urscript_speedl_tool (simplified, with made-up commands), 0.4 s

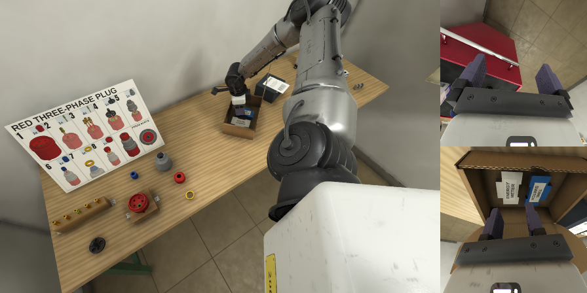R 88 653 622, 16 99 3, 3 -3 100, 44. L -270 506 -401, -10 99 11, 62 -2 78, 94. Base. Head -85 57. Camera 766, 0 84 54, 100 0 0

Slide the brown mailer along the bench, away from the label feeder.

right: speedl(in_tool([0.015, 0.033, -0.035, -0.24, -0.16, -0.93]), a=5)
right: rq_move(151)
left: speedl(in_tool([0.000, 0.000, 0.000, 0.00, 0.00, 0.00]), a=5)
left: rq_move(0)
set_base([0.000, 0.000, 0.000])
set_head([0.00, 0.00])
